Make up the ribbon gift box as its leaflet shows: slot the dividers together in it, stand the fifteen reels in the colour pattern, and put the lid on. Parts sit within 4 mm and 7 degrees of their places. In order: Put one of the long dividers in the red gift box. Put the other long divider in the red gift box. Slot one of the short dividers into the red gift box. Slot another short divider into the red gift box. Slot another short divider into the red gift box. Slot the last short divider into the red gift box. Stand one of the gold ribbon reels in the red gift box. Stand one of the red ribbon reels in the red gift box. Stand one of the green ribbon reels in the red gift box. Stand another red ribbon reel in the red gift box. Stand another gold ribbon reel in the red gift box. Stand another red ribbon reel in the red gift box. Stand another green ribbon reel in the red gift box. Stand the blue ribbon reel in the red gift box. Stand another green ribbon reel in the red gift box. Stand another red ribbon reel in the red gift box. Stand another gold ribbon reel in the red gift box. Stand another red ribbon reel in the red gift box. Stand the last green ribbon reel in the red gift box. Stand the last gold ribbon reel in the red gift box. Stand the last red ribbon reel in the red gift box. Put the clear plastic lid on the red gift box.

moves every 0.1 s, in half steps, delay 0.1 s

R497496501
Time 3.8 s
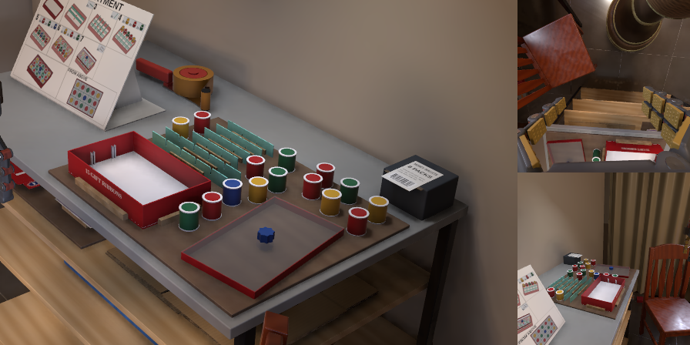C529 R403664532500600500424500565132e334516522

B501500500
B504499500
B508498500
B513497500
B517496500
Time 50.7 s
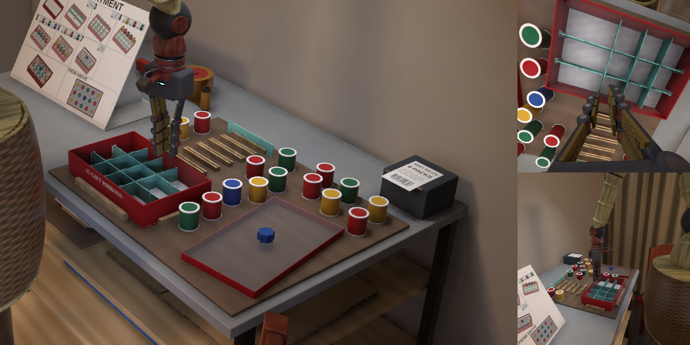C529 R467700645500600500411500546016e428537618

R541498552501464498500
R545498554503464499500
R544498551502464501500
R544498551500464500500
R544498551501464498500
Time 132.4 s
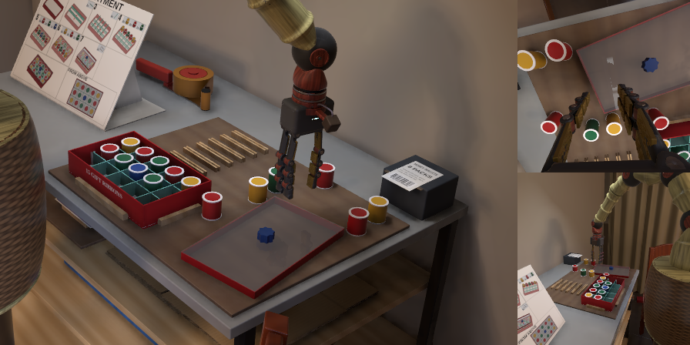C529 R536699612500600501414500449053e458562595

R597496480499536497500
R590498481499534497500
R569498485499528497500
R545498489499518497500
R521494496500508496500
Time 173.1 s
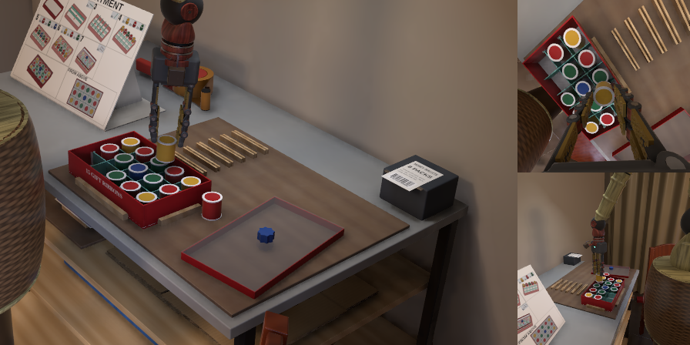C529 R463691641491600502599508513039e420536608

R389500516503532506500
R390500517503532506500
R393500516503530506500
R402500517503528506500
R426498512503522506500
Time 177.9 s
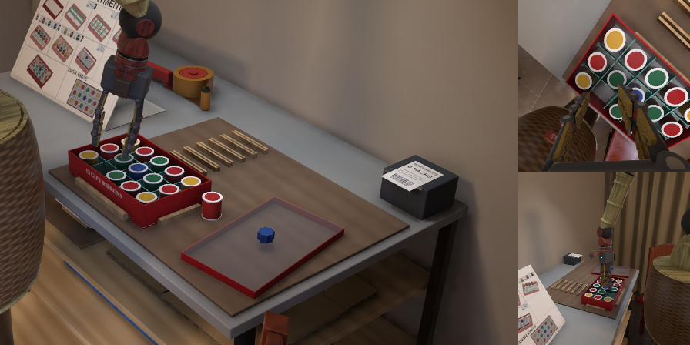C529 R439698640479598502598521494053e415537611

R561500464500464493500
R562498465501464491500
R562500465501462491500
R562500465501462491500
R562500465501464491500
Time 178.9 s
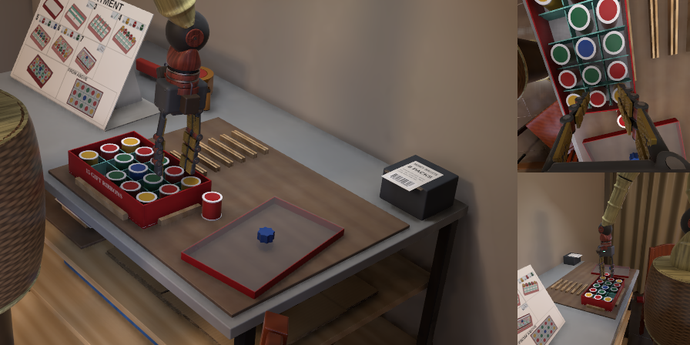C529 R472699623494600496581507558053e427541603

R560500465504464493500
R558500469504464493500
R547498474504470493500
R537496480503478495500
R519496490502488497500
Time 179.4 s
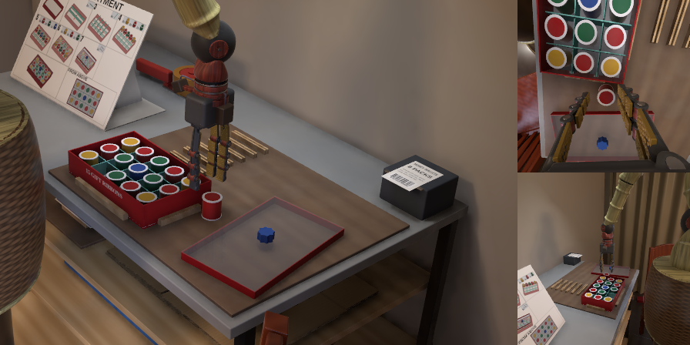C529 R488700614499600500559500581053e434543597

hold
hold
R496496500
hold
hold
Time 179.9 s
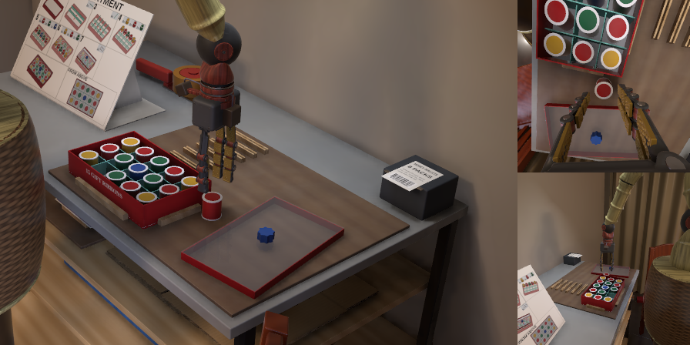C529 R491700613501600501554499584053e434544596

hold
R496496500
hold
Re474528497
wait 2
R499516502
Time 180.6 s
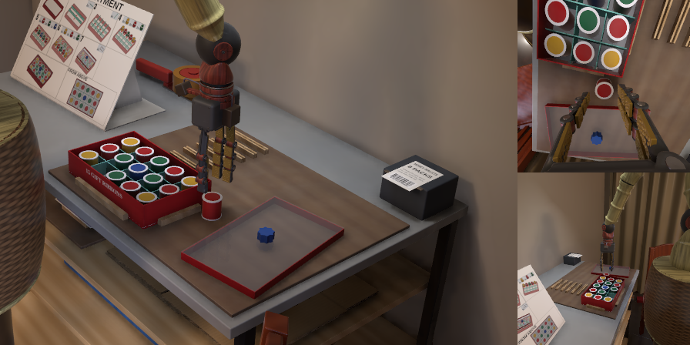C529 R491700613501600501555499584053e433544596

R499536502500500500477
R497538501
R498526499
R497510498
hold
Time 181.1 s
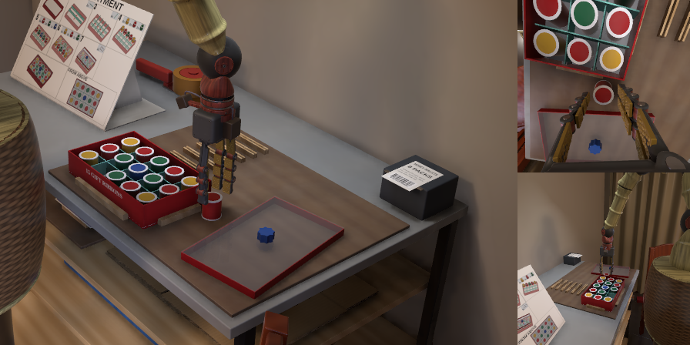C529 R491707613500600500555499584053e437549597

hold
hold
R497498501
hold
hold
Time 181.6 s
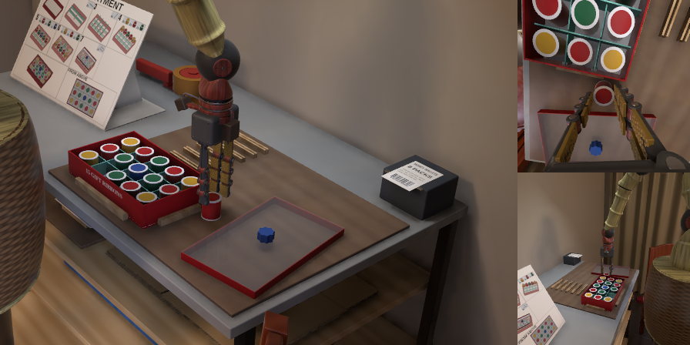C529 R491708613501600500555499584040e437549597

R497474501
R497448501500496500500
R497430501500484500500
R491430499500472500500
R476440509500464500500
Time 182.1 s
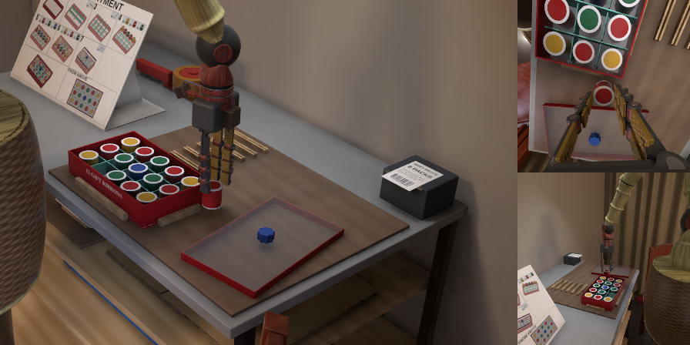C529 R491699613501600500550499587039e433544596

R455458518499462502500
R440478523499464502500
R434490526499464502500
R431498527500464500500
R434498526502464501500
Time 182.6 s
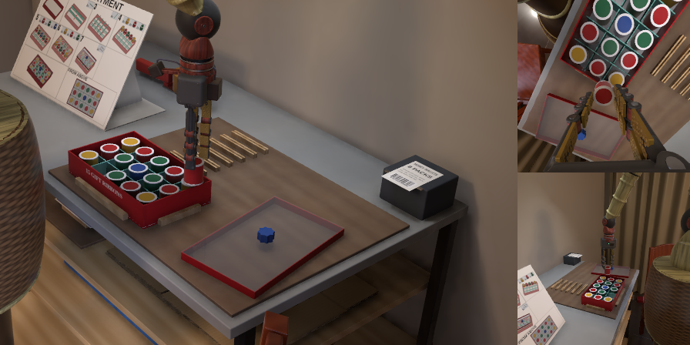C529 R479690618501600500519500598039e422535597

R434498526502464501500
R432500525501464503500
R432502525499464502500
R434500526500464500500
R434498526502462501500
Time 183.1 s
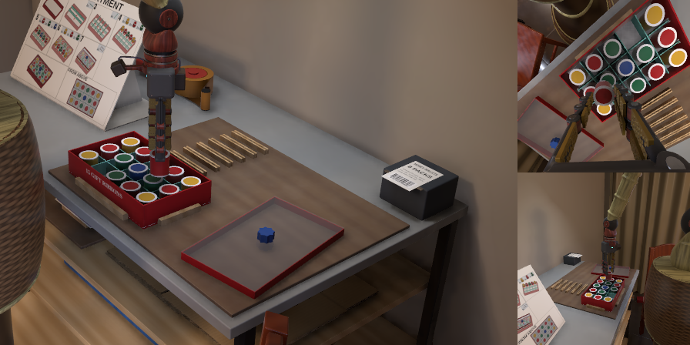C529 R462691625501600500485500599039e413532600

R432498525502462501500
R432500525502464501500
R432500525502464501500
R435500524501464503500
R438500524501464503500
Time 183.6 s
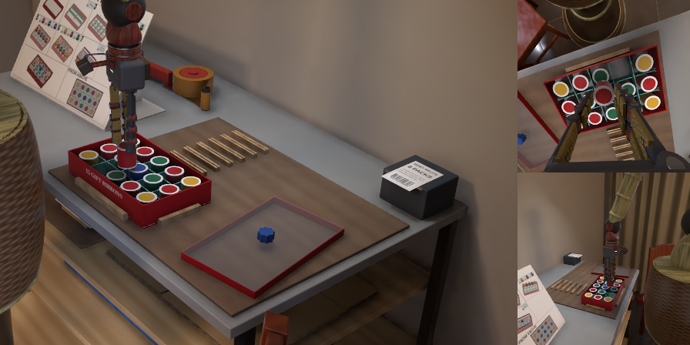C529 R444691633501600500452500588039e404530603

R448500521502470501500
R460498516502478501500
R478498506
R493498500
R501496498502500501500
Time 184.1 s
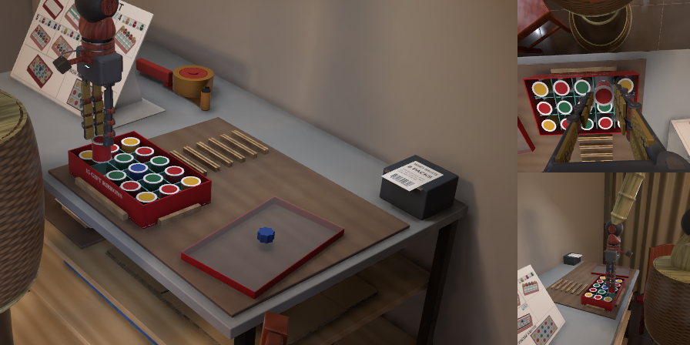C529 R432692638501600500433500574039e399529606

hold
hold
R499498497
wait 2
R502498497
hold
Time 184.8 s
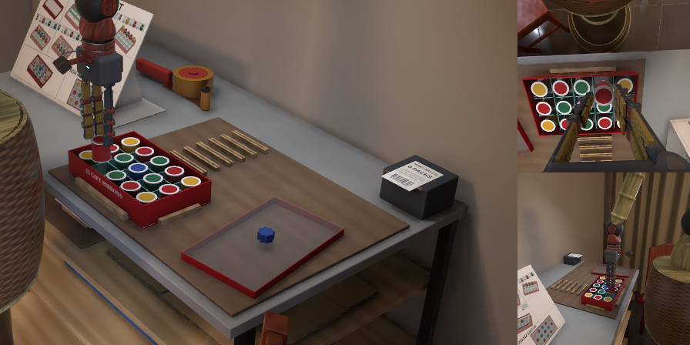C529 R432692638500600501433500574039e399529605

hold
hold
R501522498
R501544498
R501552498
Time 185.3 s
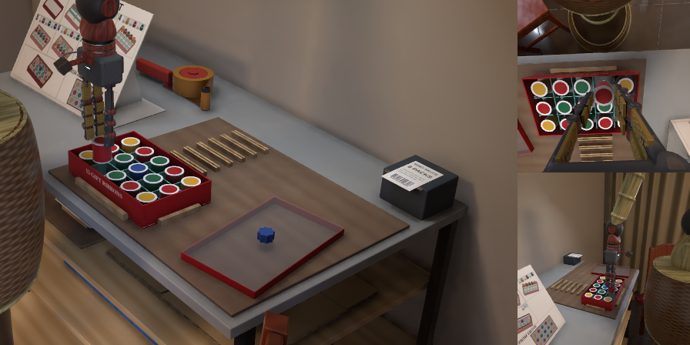C529 R432694638500600501433500574039e400530607

R501542498
R498532496
R499522497501500498510
R498514496500500500504
R499508497
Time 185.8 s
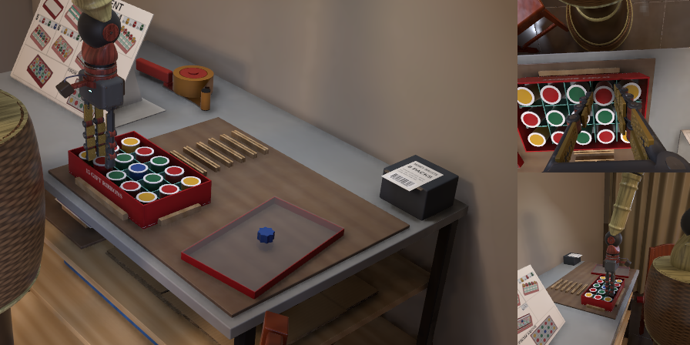C529 R432705638500600500433500574039e406538613

hold
hold
hold
hold
R511476493500502500507
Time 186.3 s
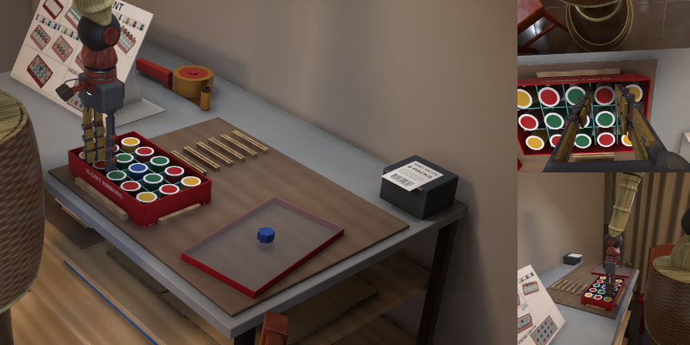C529 R432706638500600500433500574043e407539613

R523454484500508500500
R548458470501520498500
R567478456500532500500
R582492451500538500500
R587498451500540500500
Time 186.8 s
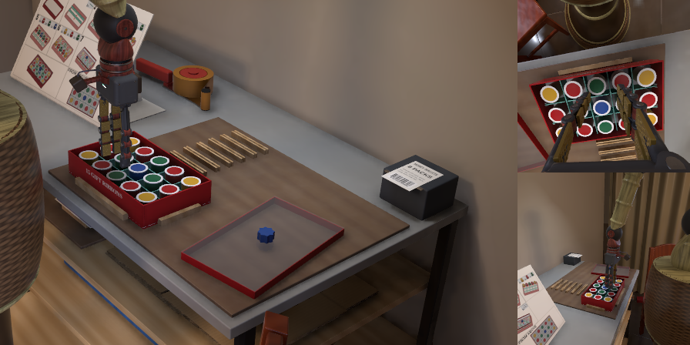C529 R444699631500600501447499585050e409534606

R584500452498540499500
R582498451498540499500
R580498450498540499500
R580498450498540499500
R582498451498538499500
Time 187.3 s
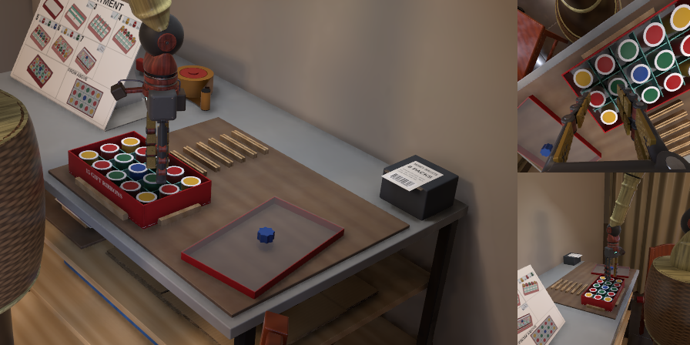C529 R466699618500600502481498598050e421537599

R582500451498538499500
R582500451497540498500
R582498451497540498500
R581498452499540497500
R581498452499540497500
